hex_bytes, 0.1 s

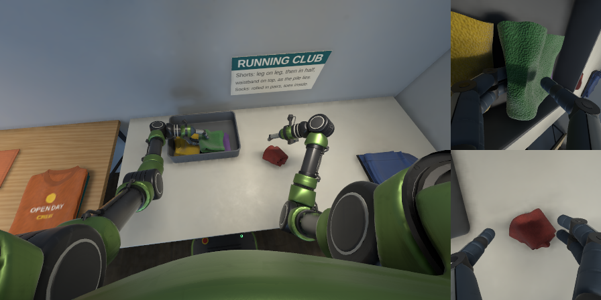R 273 730 464, -4 94 34, 100 4 1, 89, tips 0 -54 145, 12 52 147, -12 52 147. L -125 814 515, 63 77 10, 76 -64 12, 42, tips 0 30 146, 12 -29 147, -12 -29 147. Base. Camera 1687, 0 88 48, 100 0 0

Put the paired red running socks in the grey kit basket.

8008008008008008004A08008008008008008008008008008007E27E8800800800A9F8008008008007F48008007F2800800800800
